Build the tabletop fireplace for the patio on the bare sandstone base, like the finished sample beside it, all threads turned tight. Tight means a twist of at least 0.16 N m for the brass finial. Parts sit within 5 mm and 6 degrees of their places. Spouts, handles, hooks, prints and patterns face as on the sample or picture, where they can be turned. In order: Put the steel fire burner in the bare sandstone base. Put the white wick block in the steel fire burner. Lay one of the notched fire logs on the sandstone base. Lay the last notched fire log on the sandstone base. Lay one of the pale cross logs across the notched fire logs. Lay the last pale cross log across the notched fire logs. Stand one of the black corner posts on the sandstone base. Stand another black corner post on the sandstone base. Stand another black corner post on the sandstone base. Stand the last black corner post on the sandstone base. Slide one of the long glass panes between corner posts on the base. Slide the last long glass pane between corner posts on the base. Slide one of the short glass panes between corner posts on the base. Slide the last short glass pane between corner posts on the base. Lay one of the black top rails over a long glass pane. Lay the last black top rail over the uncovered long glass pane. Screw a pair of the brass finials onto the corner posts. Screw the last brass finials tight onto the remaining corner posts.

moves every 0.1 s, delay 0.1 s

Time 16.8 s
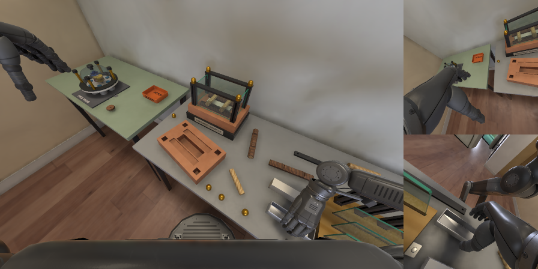C553 R587647268500600500444500417069t515504625i521588626m504588625r488588622l473585609e639564238 L413544326500600500500500400096t515512623i521394624m504394625r487393622l472396602e369548264 E500551

R500513501t500503500i500496500m500495500r500495500l500494500
R500510500t500503500i500495500m500495500r500495500l500494500
R500505500t500503500i500495500m500495500r500495500l500494500
Rt500504500i500495500m500495500r500495500l500494500
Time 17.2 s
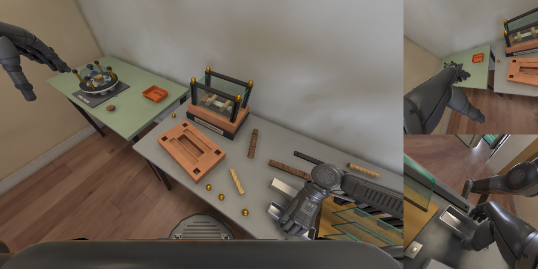C553 R587652268500600500444500417061t515507625i521584626m504583625r488583622l473579609e638568237 L413544326500600500500500400096t515512623i521394624m504394625r487393622l472396602e369548264 E500551

Rt500504500i500495500m500495500r500495500l500494500
Rt500504500i500495500m500495500r500495500l500495500
Rt500504500i500495500m500495500r500495500l500495500
Rt500505500i500495500m500495500r500495500l500495500
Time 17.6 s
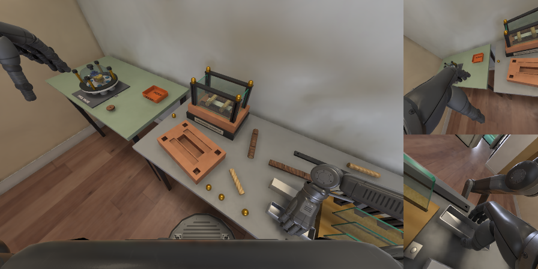C553 R587652268500600500444500417050t515512625i521577626m504576625r488576622l473571609e638569237 L413544326500600500500500400096t515512623i521394624m504394625r487393622l472396602e369548264 E500551

Rt500505500i500495500m500495500r500495500l500495500
Rt500505500i500495500m500501500r500495500l500495500
Ri500498499m500499499r500495500l500503500
Rt500511498i500496499m500497499r500499500
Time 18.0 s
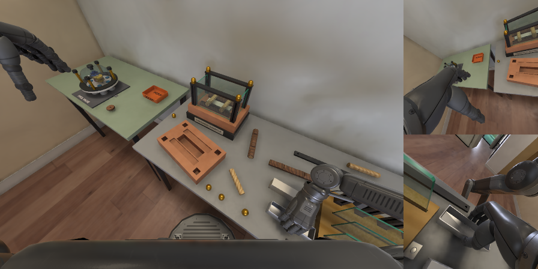C553 R587652268500600500444500417044t515514625i521573626m504573626r488571622l473565609e638569237 L413544326500600500500500400096t515512623i521394624m504394625r487393622l472396602e369548264 E500551

Rt501518497i500493498m500495499r500498499
Rt501519496i500491498r500497499
Rt500519497i500490499m500494499l500499500
Rr500497499
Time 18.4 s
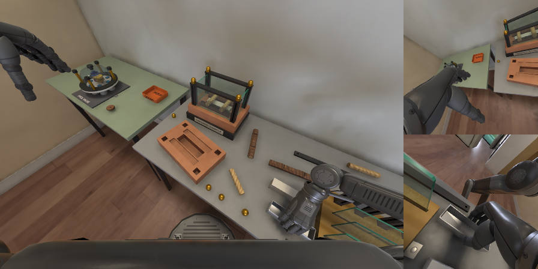C553 R587652268500600500444500417042t516516624i521573625m504573625r487571622l473570609e638569237 L413544326500600500500500400096t515512623i521394624m504394625r487393622l472396602e369548264 E500551

hold
Ri500490498
R499500501
hold
hold
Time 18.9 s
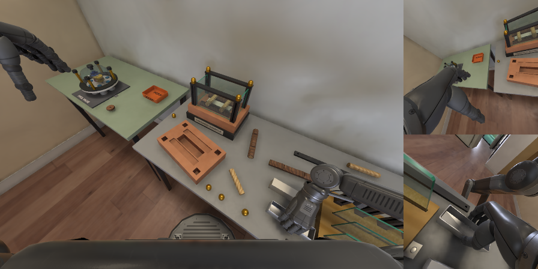C553 R587652268500600500444500417041t516516625i521572626m504572625r487571621l472569609e638569237 L413544326500600500500500400096t515512623i521394624m504394625r487393622l472396602e369548264 E500551

hold
R495489507
R487478515
R475472526501500500500
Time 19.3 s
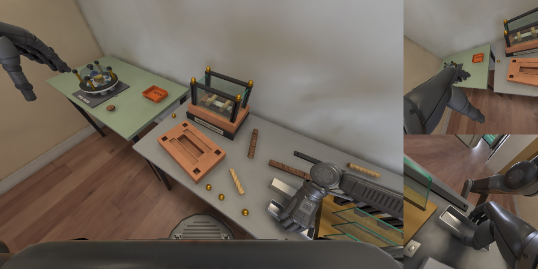C553 R585649270500600500444500417041t516516625i521572626m504572625r487571621l472569609e638570238 L413544326500600500500500400096t515512623i521394624m504394625r487393622l472396602e369548264 E500551

R463472534502501500500
R454474538502502499500
R450476538502503499500
R447476538503503499500e468534554
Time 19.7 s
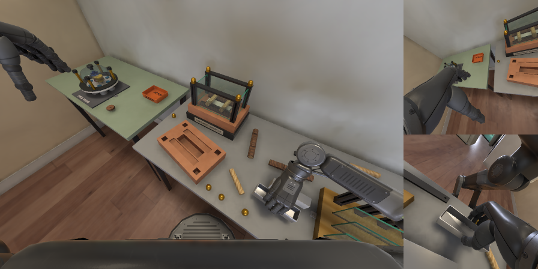C553 R567637286501600503442503419041t516516625i521572626m504572625r487571621l472569609e628592250 L413544326500600500500500400096t515512623i521394624m504394625r487393622l472396602e369548264 E500551

R447478537503502499500e470515560
R447480538503502499500e469505562
R446482539503502500500e462504560
R446486540503502500500e460499556
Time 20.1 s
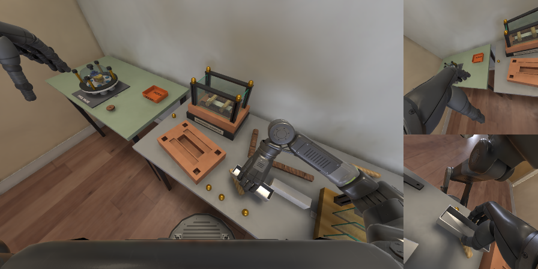C553 R545629301503600506440507421041t516516625i521572626m504572625r487571621l472569609e614596275 L413544326500600500500500400096t515512623i521394624m504394625r487393622l472396602e369548263 E500551

R447489541502502500500e456497550
R447491542502502500500t499520496r501498500
R448494542502502500500
R449497542503502500500
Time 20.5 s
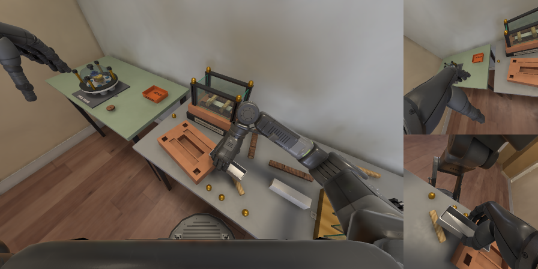C553 R526627316504600508438509422041t515516625i521572626m504572626r488571622l472569609e599596291 L413544326500600500500500400096t515512623i521394624m504394625r487393622l472396602e370548263 E500551

R449499543
R450502543502501500500
R450504542503501500500e447478527
R454506538503502500500e451475522
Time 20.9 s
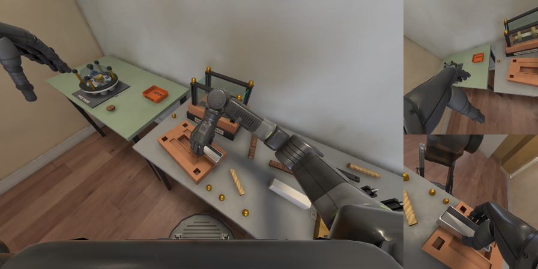C553 R501628336506599510436512424041t515516624i521572626m504572626r488572622l472569609e571590307 L413544326500600500500500400096t515512623i521394624m504394625r487393622l472396602e370548263 E500551

R459508535504502501500
R469512524504503501500
R480516514505503500500
R491511506
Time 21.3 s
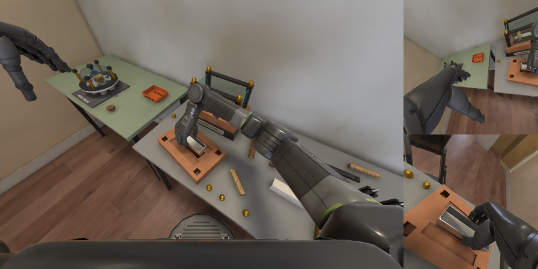C553 R489631347507599514434515426041t515516624i521572626m504572626r488572622l472569609e557584310 L413544326500600500500500400096t515512623i521394624m504394625r487393622l472396602e370548263 E500551

R498504501
hold
hold
R501499499t501519497m500494498
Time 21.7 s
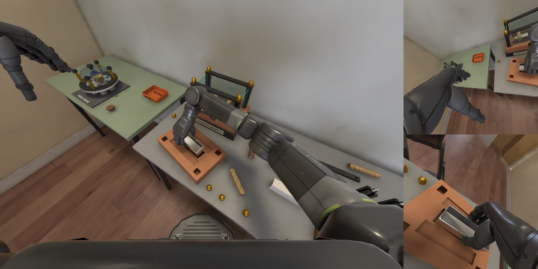C553 R487634348507598516433516427041t515516624i521572626m504572626r488572622l472569609e554585310 L413544326500600500500500400096t515512623i521394624m504394625r487393622l472396602e370548263 E500551

hold
hold
R502498498
hold
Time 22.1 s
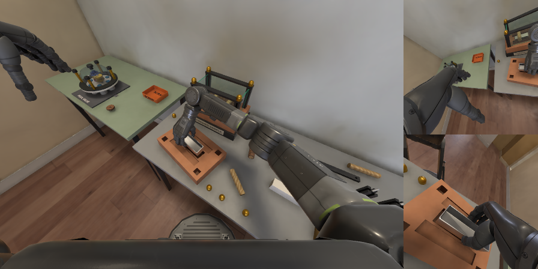C553 R487634348507598516433516427041t515516625i521572626m504572625r488571622l472569609e554585310 L413544326500600500500500400096t515512623i521394624m504394625r487393622l472396602e370548263 E500551

hold
hold
R502501499500501500500
R502504499
R502505499
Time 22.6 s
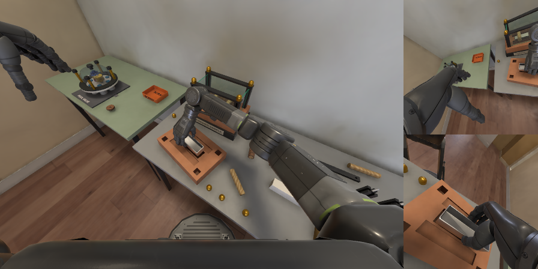C553 R487634348507599516433516428041t515516625i521572626m504572625r488571622l472569609e555585310 L413544326500600500500500400096t515512623i521394624m504394625r487393622l472396602e370548263 E500551

R501504498500500501500
R500502497
R500501497
R500500498
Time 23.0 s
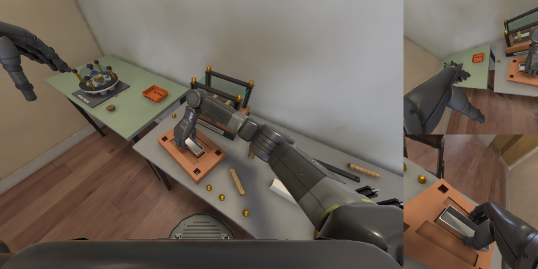C553 R487637348506599515432516428041t515516625i521572626m504572625r488571622l472569609e555586309 L413544326500600500500500400096t515512623i521394624m504394625r487393622l472396602e370548263 E500551

R500500498499500501500
R502500499497500503500
R504500501494500506500
R506500502493500507500
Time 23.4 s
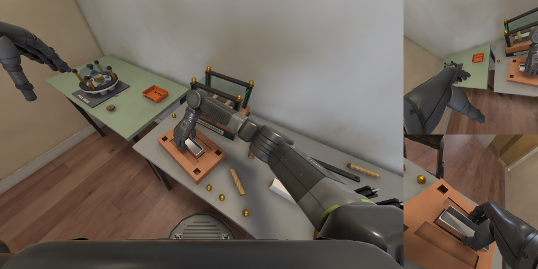C553 R487637347504599513432512427041t515516625i521572626m504572625r488571622l472569609e555587309 L413544326500600500500500400096t515512623i521394624m504394625r487393622l472396602e370548263 E500551

R506500501494500507500
R505501500496500505500
R503501500497500502500
R501501500497500499500
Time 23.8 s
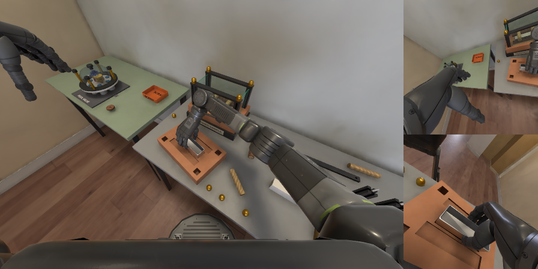C553 R489638348496600505432501427041t515516625i521572626m504572625r488571622l472569609e555588308 L413544326500600500500500400096t515512623i521394624m504394625r487393622l472396602e370548263 E500551

R500501500497499498500e490491504
R499503500497499497500
R500505501498500497500
R500507500e490494502
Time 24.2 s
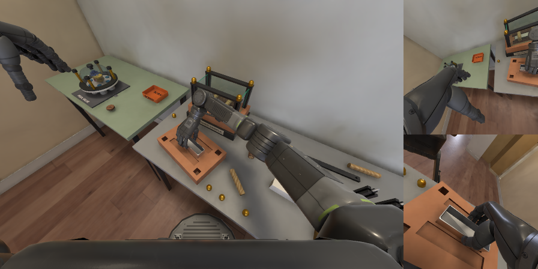C553 R488640348499600500432499427041t515516625i521572626m504572625r488571622l472569609e550585310 L413544326500600500500500400096t515512623i521394624m504394625r487393622l472396602e370548263 E500551

R501508499e494496502
R501506499500500500500t502520497i499491498m501494498r500497499e496496501
R501505499e496498501
hold
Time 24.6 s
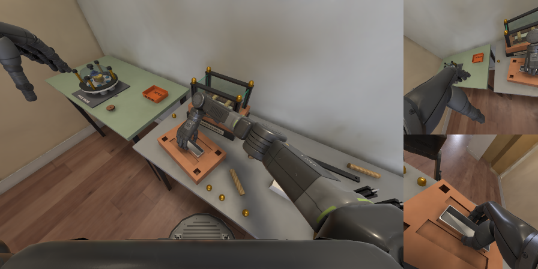C553 R488644348500600499432499427041t515516625i521572626m504572625r488571622l472569609e549584310 L413544326500600500500500400096t515512623i521394624m504394625r487393622l472396602e370548263 E500551

R501500499
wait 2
Rt500510499i500495499m500497499r500499500
Rt500501500i500500501m500499500r500500501
Rt500499500i500501500m500501500r500501500l500501500e500495502
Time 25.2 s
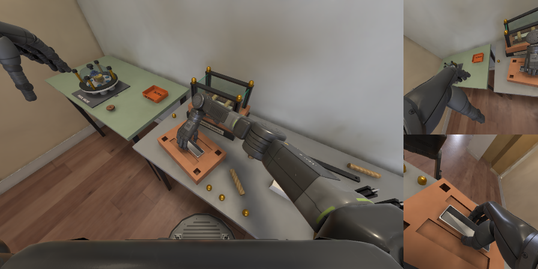C553 R489644348500600499432499427042t516516625i521573626m505572625r488571622l472569609e549584310 L413544326500600500500500400096t515512623i521394624m504394625r487393622l472396602e370548263 E500551

Rt500499500i500502500m500502500r500502500l500502500
R501496499t500498500i500502500m500503500r500503499l500503500
R501495499t500495500i500508500m500508500r500510500l500512500e502495503
R501492499t499491500i500512500m500513500r500514500l500519500
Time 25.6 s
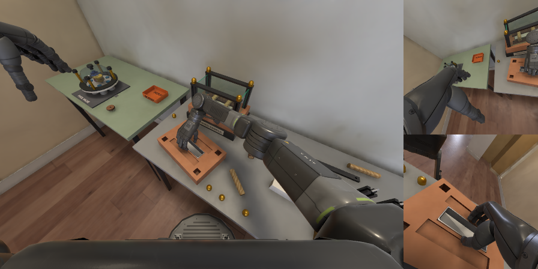C553 R488644348499600499432499427046t516513625i521575626m505575626r488574622l472571609e550582311 L413544326500600500500500400096t515512623i521394624m504394625r487393622l472396602e370548263 E500551

R502491499t499493500r500512500l501514500
R501488499
R503485498t500499500l500501500
R514484492500499500500m499501500l500502500
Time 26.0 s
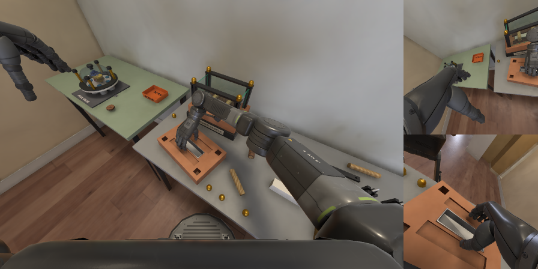C553 R488641348500600499432499427065t515506625i521586626m505586625r488586622l473587609e551580312 L413544326500600500500500400096t515512623i521394624m504394625r487393622l472396602e370548263 E500551

R527486486
R541492479500498500500l500501500
R549497475500497500500e557507491
R552501473e557506486
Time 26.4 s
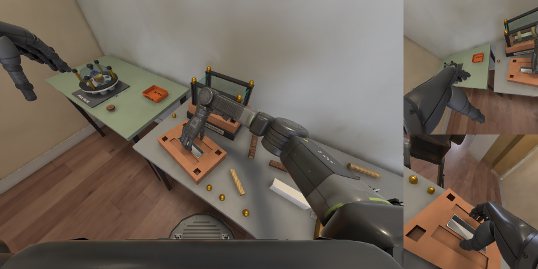C553 R501635342500600500434500425066t515506625i521586626m504587625r488587622l473590609e573583310 L413544326500600500500500400096t515512623i521394624m504394625r487393622l472396602e370548263 E500551

R553503473499498500500e555505482
R552503473499498500500e551504479
R553504472499497500500e550502476
R553503473e548499473
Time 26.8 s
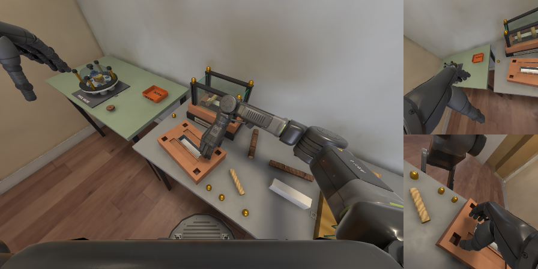C553 R519637333500600500436500423066t515506625i521586626m504587625r488587622l473590609e589584304 L413544326500600500500500400096t515512623i521394624m504394625r487393622l472396602e370548263 E500551

R552503473500498500500e544497472
R553503473500498500500e543494469
R553503473500498500500
R552502473499498500500
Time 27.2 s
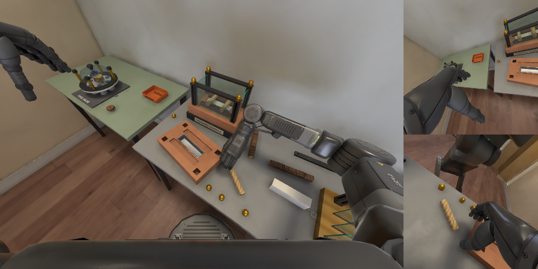C553 R541638322500600500438500421066t515506625i521586626m504587625r488587622l473590609e609583292 L413544326500600500500500400096t515512623i521394624m504394625r487393622l472396602e370548263 E500551

R553502473499497500500
R552502473
R552502473500498499500
R552502473500498499500
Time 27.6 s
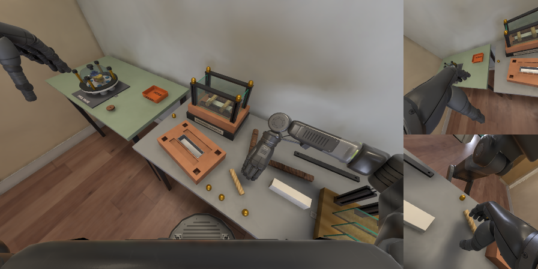C553 R565640309499600500441499419066t515506625i521586626m504587625r488587622l473590609e627577273 L413544326500600500500500400096t515512623i521394624m504394625r487393622l472396602e369548263 E500551

R552502474500498500500
R550503474500498500500
R548504475500498500500
R540505479499498500500
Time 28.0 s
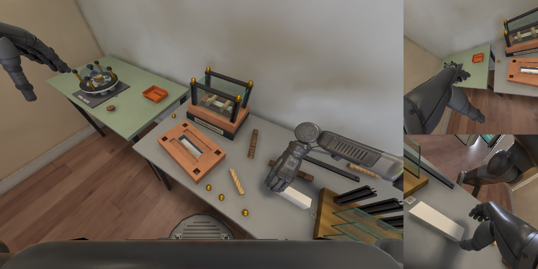C553 R586641298500600501443500418066t515506625i521586626m504587625r488587622l473590609e635568258 L413544326500600500500500400096t515512623i521394624m504394625r487393622l472396602e369548263 E500551

R530506485
R516505492500499499500
hold
R500500500
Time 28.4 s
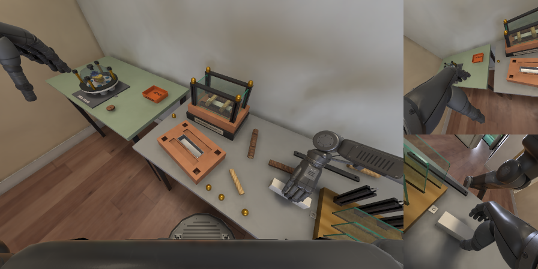C553 R597643293500600500445500417066t515506625i521586626m504587625r488587622l473590609e637565253 L413544326500600500500500400096t515512623i521394624m504394625r487393622l472396602e369548264 E500551

hold
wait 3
R499499501
hold
hold
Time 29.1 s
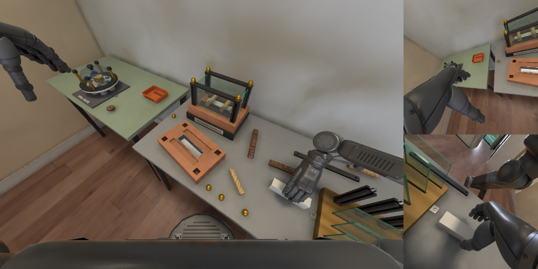C553 R597643293500600500445500417066t515506625i521586626m504587625r488587622l473590609e637565253 L413544326500600500500500400096t515512623i521394624m504394625r487393622l472396602e369548263 E500551

hold
R500505501t500503500i500497500m500495500r500495500l500496500
R500511501
R500515500i500497500m500495500r500495500l500496500
R500514500t500502500i500496500m500495500r500495500l500496500
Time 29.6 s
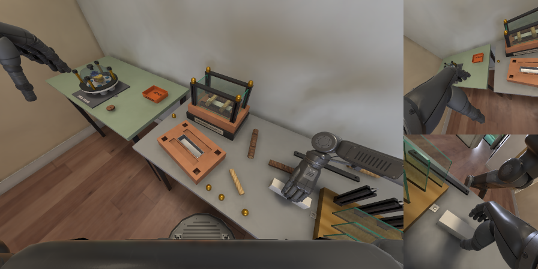C553 R596646293500600500445500417060t515508625i521584626m504583626r488583622l473585609e636567254 L413544326500600500500500400096t515512623i521394624m504394625r487393622l472396602e369548263 E500551

R500512500t500502500m500495500r500495500l500495500
R500510500t500503500i500496500m500495500r500495500e499502503
R500505500i500495500m500495500r500495500l500496500e499500504
Rt500503500i500495500m500494500r500495500l500496500
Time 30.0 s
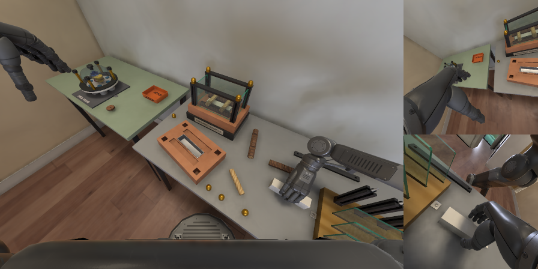C553 R596651293500600500445500417054t515510625i521580626m504578626r488578622l473580609e636569255 L413544326500600500500500400096t515512623i521394624m504394625r487393622l472396602e369548263 E500551

Rt500504500i500494500m500494500r500495500l500496500
Ri500493500m500494500r500495500l500496500
Rt500505500i500493500m500494500r500495500l500496500
R500500500t500505500i500493500m500494500r500495500l500496500
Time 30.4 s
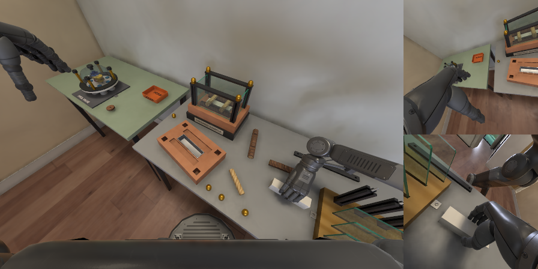C553 R596651293500600500445500417043t515514625i521573626m504571626r488572622l473576609e636568256 L413544326500600500500500400096t515512623i521394624m504394625r487393622l472396602e369548263 E500551

Rt500506500i500493500m500494500r500495500l500496500
Rt500503499i500493499m500499499r500495500l500495500
Rt500505499i500497499m500498499r500493500l500493500
Rt500512498i500495498m500497499l500492500
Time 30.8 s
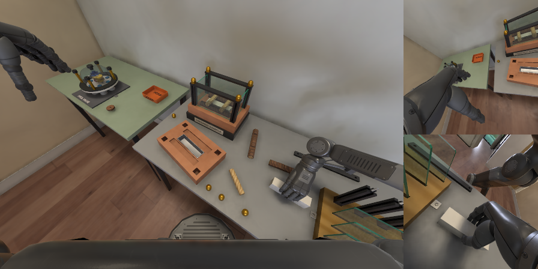C553 R596651293500600500445500417035t516516625i521566626m504566626r488565622l472570609e636568256 L413544326500600500500500400096t515512623i521394624m504394625r487393622l472396602e369548264 E500551

Rt501519497i500493498m500496499r500498499
Rt500520496i500492498r500497499
Rt500520496i500491498m501495498l500498500
R497492502t500519496r500498499
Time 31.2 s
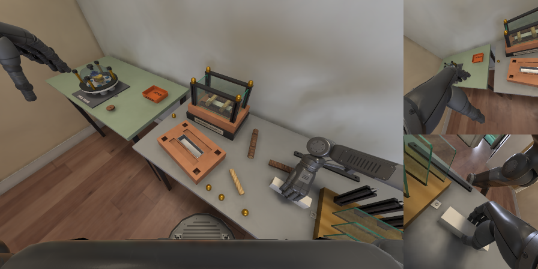C553 R596651293500600500445500417033t516518625i521566626m504566625r488564622l472563609e636568256 L413544326500600500500500400096t515512623i521394624m504394625r487393622l472396602e369548263 E500551

R493479505r500497499
R483470512501501500500
R470469519502502499500
R457473524502502499500
